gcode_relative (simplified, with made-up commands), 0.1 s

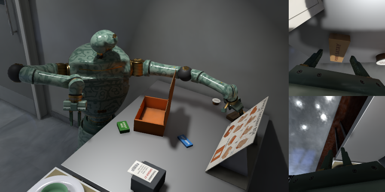R 513 -174 95, 37 -9 -93, 22 97 -1, 26. L 503 776 41, -15 51 -85, -96 -26 1, 87. Base. Camera 1643 -154 980, -81 24 -54, 25 97 6

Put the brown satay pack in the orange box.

T2 G91 G1 X-1.3 Y2.1 Z-6.6
